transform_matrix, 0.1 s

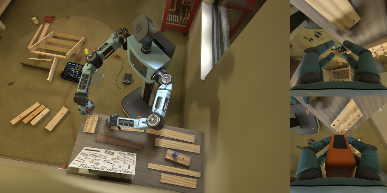R 574 -12 216, 1 -1 -100, 100 -5 2, 34, tips 19 -23 130, 19 27 131, -19 24 131, -19 -25 131. L 457 123 99, -8 -37 -93, 100 -4 -7, 20, tips 19 18 131, 19 -18 131, -19 -18 131, -19 18 131. Base. Camera 577 520 1441, -31 -27 -91, -78 63 8
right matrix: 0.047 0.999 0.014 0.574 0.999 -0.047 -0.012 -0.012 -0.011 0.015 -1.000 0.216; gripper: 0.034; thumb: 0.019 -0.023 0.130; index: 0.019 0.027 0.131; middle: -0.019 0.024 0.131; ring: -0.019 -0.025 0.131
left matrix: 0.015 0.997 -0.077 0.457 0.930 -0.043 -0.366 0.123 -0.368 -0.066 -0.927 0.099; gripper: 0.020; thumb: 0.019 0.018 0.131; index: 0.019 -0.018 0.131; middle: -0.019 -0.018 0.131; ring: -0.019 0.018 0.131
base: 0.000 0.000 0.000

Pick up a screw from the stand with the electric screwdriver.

right matrix: 0.047 0.999 0.015 0.574 0.999 -0.047 -0.012 -0.012 -0.012 0.016 -1.000 0.254; gripper: 0.019; thumb: 0.018 0.015 0.110; index: 0.021 -0.029 0.079; middle: -0.016 -0.030 0.084; ring: -0.017 0.030 0.080
left matrix: 0.016 0.997 -0.077 0.457 0.930 -0.043 -0.365 0.123 -0.367 -0.066 -0.928 0.099
base: 0.000 0.000 -0.001
